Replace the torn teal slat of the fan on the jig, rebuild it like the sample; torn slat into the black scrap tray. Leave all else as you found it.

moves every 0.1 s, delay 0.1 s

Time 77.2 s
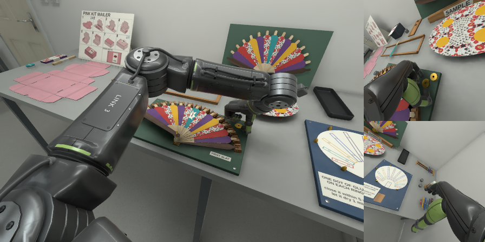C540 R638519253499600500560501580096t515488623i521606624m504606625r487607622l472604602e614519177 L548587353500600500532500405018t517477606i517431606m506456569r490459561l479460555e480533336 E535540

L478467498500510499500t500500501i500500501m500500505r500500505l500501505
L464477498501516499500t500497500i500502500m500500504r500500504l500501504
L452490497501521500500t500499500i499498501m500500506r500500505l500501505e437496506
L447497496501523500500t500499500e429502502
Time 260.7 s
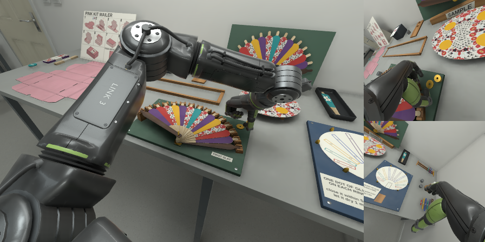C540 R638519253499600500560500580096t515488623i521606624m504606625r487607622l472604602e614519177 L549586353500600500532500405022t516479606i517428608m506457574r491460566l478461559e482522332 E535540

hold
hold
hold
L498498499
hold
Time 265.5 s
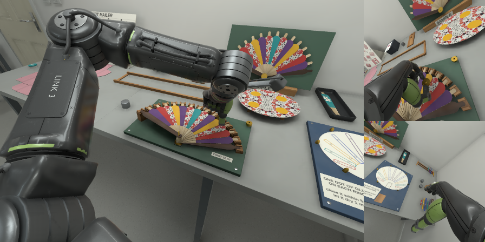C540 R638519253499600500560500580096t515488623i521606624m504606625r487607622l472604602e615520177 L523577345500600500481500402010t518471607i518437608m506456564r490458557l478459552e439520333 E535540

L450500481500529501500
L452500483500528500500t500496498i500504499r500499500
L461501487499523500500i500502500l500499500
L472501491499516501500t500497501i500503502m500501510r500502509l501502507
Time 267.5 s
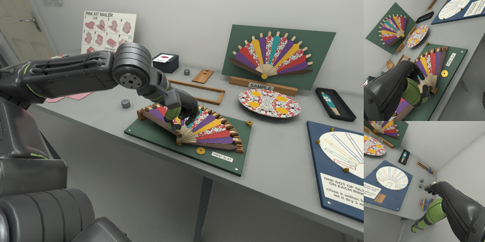C540 R638519253500600500560500580096t515488623i521606624m504606625r487607622l472604602e615520178 L502574334500600501415500448011t517472607i517435608m506457573r490460565l479461559e406539322 E535540

L526505488500544500500e521489514
L522517489499537500500
L515525492500526499500
L507526496500513499500
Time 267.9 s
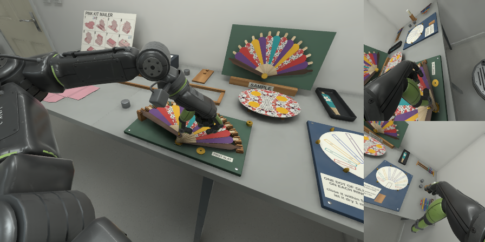C540 R638519253500600500560500580096t515488623i521606624m504606625r487607622l472604602e615519177 L513579328499600500401499513021t516478606i517428608m506457574r490460566l479461559e416536329 E535540

L501520499
L498511500
L498505500
hold
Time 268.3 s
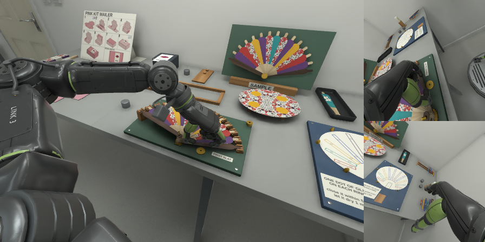C540 R638519253500600500560500580096t515488623i521606624m504606625r487607622l472604602e615519177 L514586327500600500402500519021t516478606i517428608m506457574r490460566l479461559e416538329 E535540

hold
hold
L500507499
L500514499
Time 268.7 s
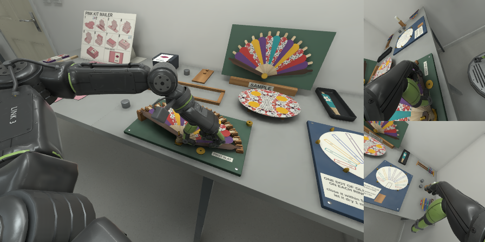C540 R638519253500600500560500580096t515488623i521606624m504606625r487607622l472604602e615519178 L514588327500600500402500519021t516478606i517428608m506457574r490460566l479461559e416538330 E535540

L499515499
L499510500
L500505500
hold
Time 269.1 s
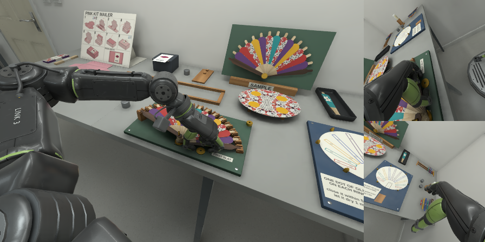C540 R638519253500600500560500580096t515488623i521606624m504606625r487607622l472604602e615519178 L514592327500600500402500519021t516478606i517428607m506457574r490460566l479461559e416540330 E535540

hold
Lt501495500i500504501
hold
hold
Li500504500
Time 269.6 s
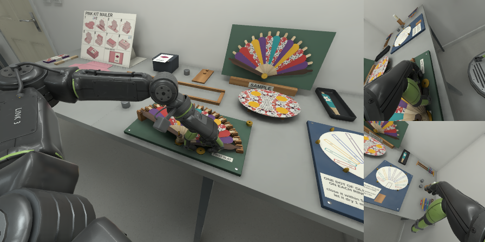C540 R638519253499600500560500580096t515488623i521606624m504606625r487607622l472604602e615520178 L514592327500600500402500519016t517475606i517431607m506457574r490460566l479461559e416540330 E535540

Lt500499500i500505500
Lt500498500
Lt500497500i500504501
Lt500497500i500504501
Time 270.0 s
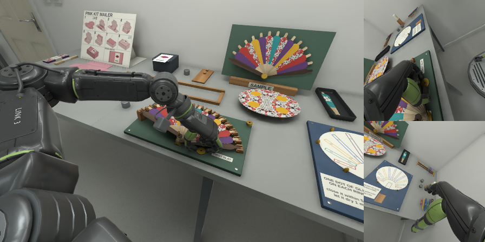C540 R638519253499600500560500580096t515488623i521606624m504606625r487607622l472604602e615520178 L514592327500600500402500519011t517472606i518436607m506457574r490460566l479461559e416540330 E535540

Li500502501
Lt500499499i500501499r500500499
Lt501497498i501503498m500500497r500500497l501500497
hold
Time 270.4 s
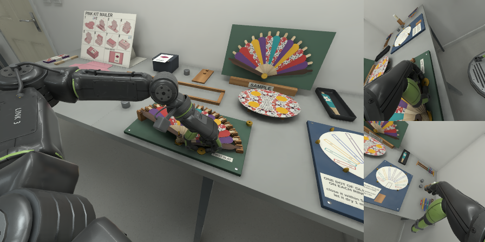C540 R638519253499600500560500580096t515488623i521606624m504606625r487607622l472604602e615520178 L514592327500600501402500519010t517471606i518436607m507457574r490460565l479461559e416540330 E535540

Lt501496499i501505499m500500497r500500497
Lt500497499m500500497r500500497l500500498
Lm500500497r500500497l500500498
L499501499
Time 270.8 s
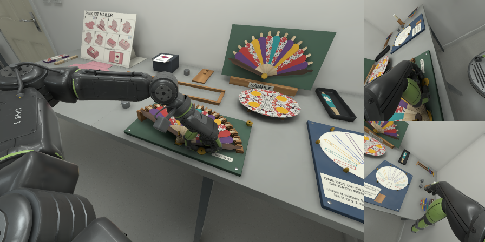C540 R638519253500600500560500580096t515488623i521606624m504606625r487607622l472604602e615520178 L514592327500600501402500519010t517471607i518436608m507457569r490460561l479461556e416540330 E535540

L498500497m500500497r500499497l500499498
L498499496
L499496496
L499493498m500499498r499499499l500499498
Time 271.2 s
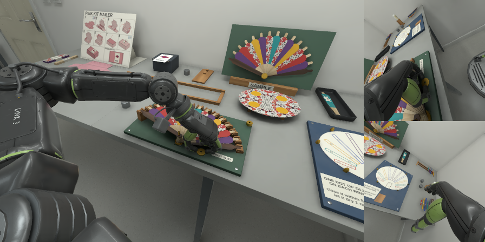C540 R638519253499600500560500580096t515488623i521606624m504606625r487607622l472604602e615519177 L514592326500600500402500519010t517471607i518437608m507457566r490459559l479460554e416540330 E535540

L499489499
L500486500
L500485500
L500485500e501492499
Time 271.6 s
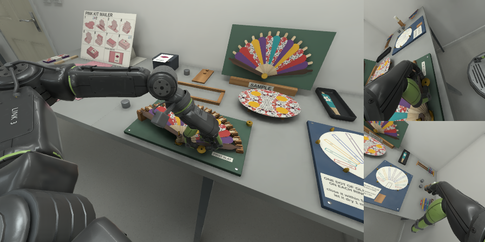C540 R638519253499600500560500580096t515488623i521606624m504606625r487607622l472604602e615519177 L514587326500600500402500519010t517471607i518437608m507456565r490459558l478459552e416539330 E535540

L499490500
hold
hold
hold
hold
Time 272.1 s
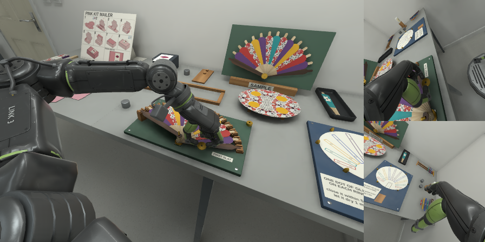C540 R638519253499600500560500580096t515488623i521606624m504606625r487607622l472604602e615520177 L514584326500600500402500519010t517471607i518437608m507456565r490459558l478459552e416537329 E535540

hold
L501500499
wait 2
L499499500
hold
L499497500500499500500
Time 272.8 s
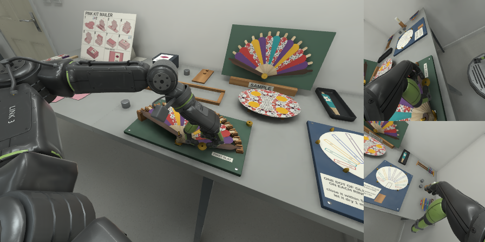C540 R638519253499600500560500580096t515488623i521606624m504606625r487607622l472604602e615520177 L514585326500600500402500519010t517471607i518437608m507456565r490459558l478459552e416537329 E535540

L499490500500495500500
L497483501500490500500
L494483503500486500500
L492488505500483500500
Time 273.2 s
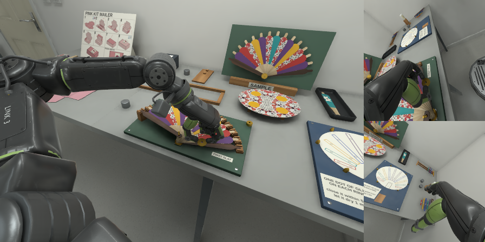C540 R638519253499600500560500580096t515488623i521606624m504606625r487607622l472604602e615520177 L513579326500600500400500506010t517471607i518437608m507456565r490459558l478459552e414536328 E535540

L490494506500482500500
L488497506500482500500
L488499506500482500500
L488500506501483500500
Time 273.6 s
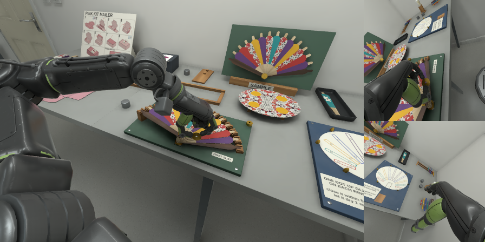C540 R638519253499600500560500580096t515488623i521606624m504606625r487607622l472604602e615520177 L508578329500600500402500478010t517471607i518437608m507456565r490459558l478459552e409538325 E535540

L488500506500483500500
L488500506500482500500
L489500507500482501500
L489500507500482500500
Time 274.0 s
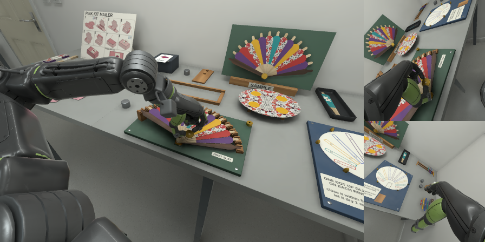C540 R638519253500600500560500580096t515488623i521606624m504606625r487607622l472604602e615520177 L503578332500600500412500453010t517471607i518437608m507456565r490459558l478459552e406540323 E535540

L488499506500482500500
L488499506500483500500
L490500506500485500500
L492500504500488501500e500496499
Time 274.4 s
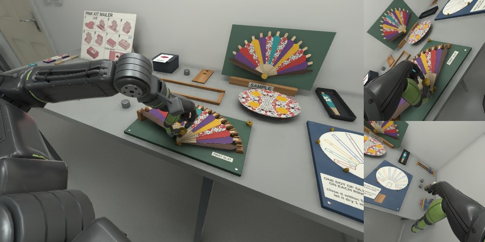C540 R638519253500600500560500580096t515488623i521606624m504606625r487607622l472604602e615520178 L499578335501600500427500432010t517471607i518437608m507456565r490459558l478459552e404541321 E535540

L495500502500493501500
L498499501501496500500
L499500501
L499500500
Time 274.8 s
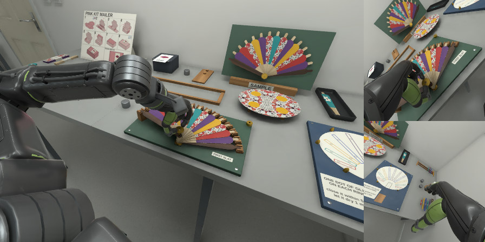C540 R638519253500600500560500580096t515488623i521606624m504606625r487607622l472604602e615520177 L497578336500600501432501426010t517471607i518437608m507456565r490459558l478459552e404540321 E535540

hold
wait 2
L499501500
L499503500
L499504501
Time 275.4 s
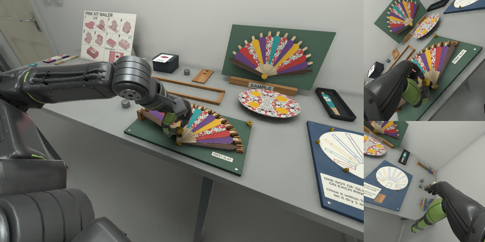C540 R638519253500600500560500580096t515488623i521606624m504606625r487607622l472604602e615520177 L497579336500600501432500427010t517471607i518437608m507456565r490459558l478459552e404541321 E535540

L500504502
L500504502
L500504500
L499503499
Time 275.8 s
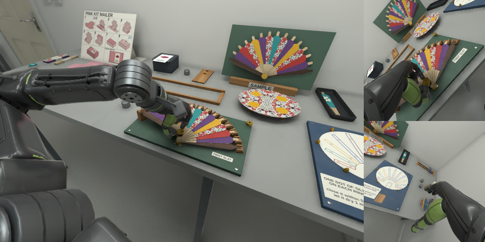C540 R638519253500600500560500580096t515488623i521606624m504606625r487607622l472604602e615520177 L497581337500600501432500427010t517471607i518437608m507456565r490459558l478459552e404541321 E535540

L499503499
L500503499
L501503499t500498499r500499499
L500503500i500503498m500500501r500499500l500500501
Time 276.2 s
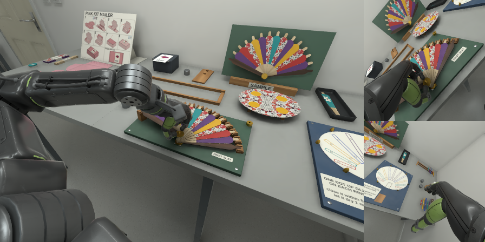C540 R638519253500600500560500580096t515488623i521606624m504606625r487607622l472604602e615520177 L497582336500600501432501427010t517471607i518437608m507456565r490459558l478459552e404542321 E535540

L500504500r500500501
hold
Li501504499
L500502501499500501500t501497499m500500499r500500499
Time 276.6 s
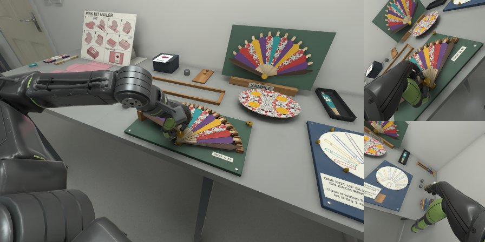C540 R638519253500600500560500580096t515488623i521606624m504606625r487607622l472604602e615520178 L497583336500600501432501427010t517471607i518437607m507456566r490458559l478459553e404542321 E535540

Lr500499499
Ll501500499
hold
Lt500498499i500503499
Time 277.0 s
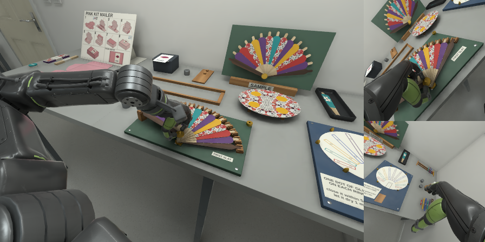C540 R638519253500600500560500580096t515488623i521606624m504606625r487607622l472604602e615520178 L497583336500600500432500427010t518471607i518437607m507456565r490458558l479459552e404542321 E535540

Lt500499500i500501500l500500501
Lt500501500i500499500
Lt500504500i500497500
Lt500506501i500494500
Lt499509501i499491500m500501504r500500502l500500502
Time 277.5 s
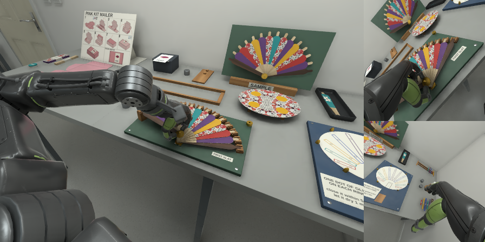C540 R638519253500600500560500580096t515488623i521606624m504606625r487607622l472604602e615520177 L497583336499600500432500427014t517474607i518434607m507456565r490457558l478459553e404542321 E535540

Lt499506500m500500506l500500503
Lt499502499m500501507r500503504l501502505
L500498500m500500505r500502504l501502503
L500490500m500500504r500500503l501501503
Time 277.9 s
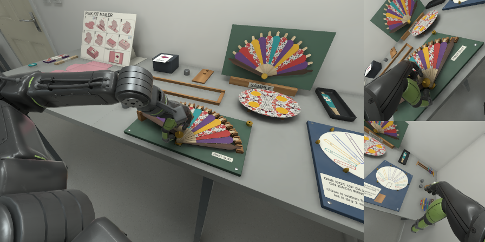C540 R638519253500600500560500580096t515488623i521606624m504606625r487607622l472604602e615520177 L497583336499600500432500427022t516479607i517427607m507457572r490460562l479461557e404542321 E535540

L500480500r500499503
L500476499r500500502l500500502
L500478500
L500486500r500501501
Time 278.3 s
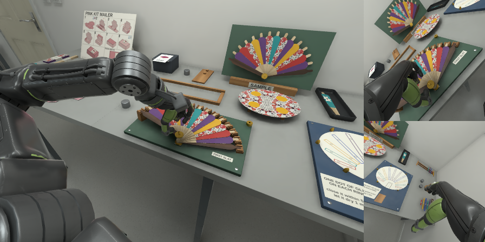C540 R638519253500600500560500580096t515488623i521606624m504606625r487607622l472604602e615520178 L497575336499600500432500427022t516479607i517427607m507456574r490459565l478461560e405539322 E535540

Lr500501501
hold
Lr500500501
Li499500501
Lt501502504i499497506m499500504
Lt501510513i501487515m499495523
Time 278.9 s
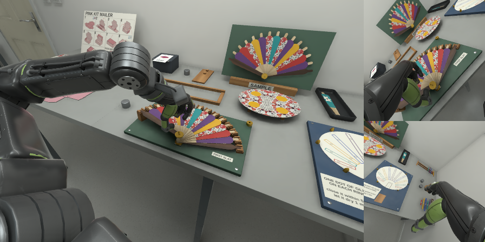C540 R638519253500600500560500580096t515488623i521606624m504606625r487607622l472604602e615520177 L497573336499600500432500427022t516479607i517427608m507456574r490460566l478461560e405539322 E535540

Lt501522517i503475516m498472544
Lt500529512i505474510m498446545
Lt501524504i506481502m498447528
Lt498513500i505492500m503462508
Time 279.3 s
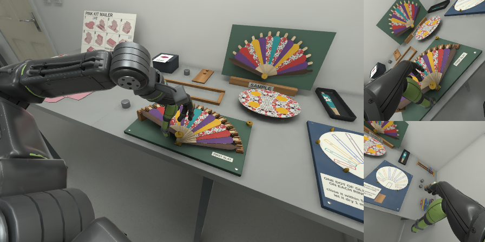C540 R638519253500600500560500580096t515488623i521606624m504606625r487607622l472604602e615520177 L497573336499600500432500427088t517507624i521397625m504411625r490460566l478461560e405539322 E535540

Li503497500m503483500
hold
Lt499500500
L500498500
L503491501500498500500
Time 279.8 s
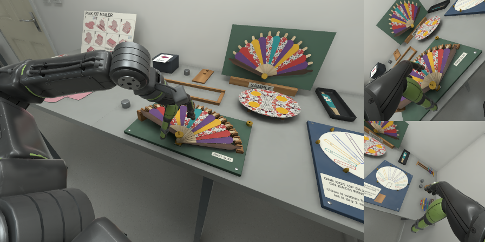C540 R638519253500600500560500580096t515488623i521606624m504606625r487607622l472604602e615520177 L497573336499600500432500427096t515512623i524395625m506394625r490460566l478461560e405539322 E535540

L509485503500495500500t500495501i500506501m500506500
L523489508500488500500t500489501i500512501m500512500e528471514
L537496512500482500500t500488501i500511500e544461519
L545499515501478500500t500487500m500512500
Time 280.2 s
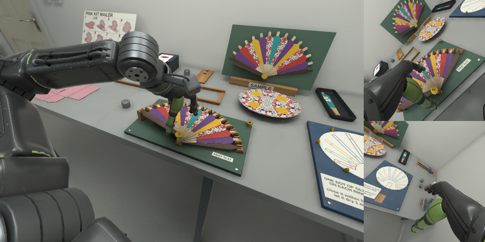C540 R638519253500600500560500580096t515488623i521606624m504606625r487607622l472604602e615520178 L504569339499600500442499418086t515505624i523405627m506402625r490460566l478461560e417527327 E535540

L547502515501476500500t500488500i500507499m500512500
L547502515500476499500t500487500i500512500m500512500
L547502515500476499500t500487500i500513500m500512500
L546502515501476499500t500488500i500512500m500512500
